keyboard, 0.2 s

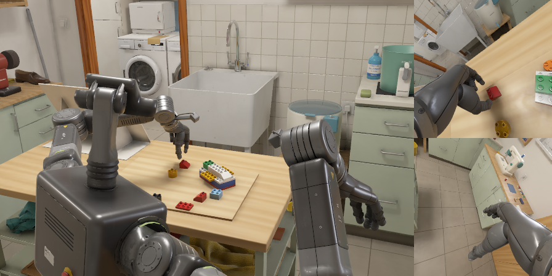R 234 455 688, 0 100 0, 87 0 49, 96, tips 15 -12 123, 21 106 124, 4 106 125, -13 107 122, -28 104 102. L -105 621 1450, 0 100 -1, -32 -1 -95, 25, tips 15 -19 124, 15 -75 126, 6 -44 74, -10 -40 66, -21 -39 60. Base. Camera 687, -1 36 93, 100 3 0

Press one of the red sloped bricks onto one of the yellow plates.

L> a2 f11 w1 q2
